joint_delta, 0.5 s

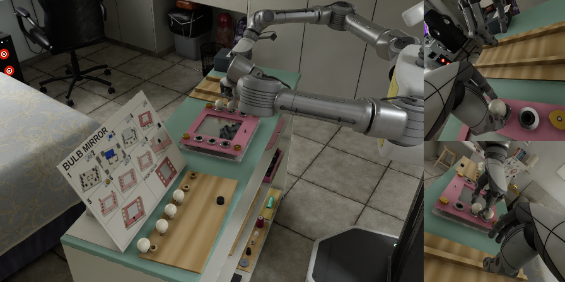R joints 71 68 -62 91 122 -55 -44, 696 -251 947, 6 16 -98, 30 94 17, 36, tips 14 25 134, 26 77 136, 6 76 135, -11 44 71. L joints 94 35 -93 97 70 -40 45, 675 -89 902, 0 0 -100, -64 77 0, 19, tips 14 -26 134, 16 -74 136, 7 -48 68, -11 -47 60. Torso joints 631. Base. Camera 242 1255 1740, 29 -76 -59, -93 -36 -1

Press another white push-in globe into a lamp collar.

R500500500500500500500501t500499500m500501501r500500500 L511504506502516492495508t499505500i500494500m500501506r500502506 B500500500
